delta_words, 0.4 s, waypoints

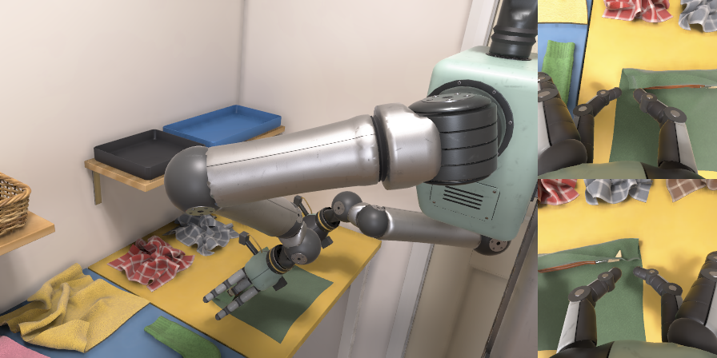R 105 675 1073, -54 76 37, 55 -1 84, 16, tips 0 -18 145, 23 103 129, 0 16 146, -23 103 129. L -19 674 880, -55 75 36, 54 -1 84, 16, tips 0 18 145, 23 -101 130, 0 -16 147, -23 -100 132. Base. Camera 1549, 3 41 91, 100 -8 0

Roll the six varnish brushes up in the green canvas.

R right 1 up 18 near 3 tipnear 4 tipright 5 open 1t500499500i500501500m500500500r500500500 L left 4 up 19 near 7 tipnear 3 tipright 5 open 1t500500500i500498499m500500500r500496496 B500500500
